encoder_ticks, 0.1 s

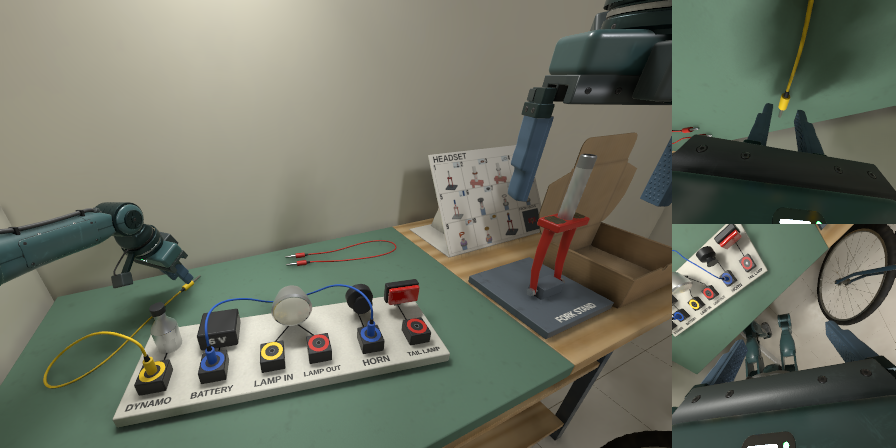R joints 152 36 -121 90 -43 101 -135, 396 -198 372, 1 0 -100, 0 -100 0, 110. L joints 90 52 -99 57 99 -58 -10, 640 432 44, 41 -10 -91, 24 97 1, 31. Torso joints 263. Base. Head 6 27. Camera 120 9 462, 89 9 -45, 10 -100 0
3781,2454,670,3075,1560,3199,515,110,3067,2636,921,2701,3171,1393,1934,31,263,0,0,2048,2113,2350

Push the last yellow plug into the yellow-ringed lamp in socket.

3782,2454,670,3075,1560,3199,515,110,3043,2623,925,2685,3171,1414,1929,31,263,0,0,2048,2113,2350
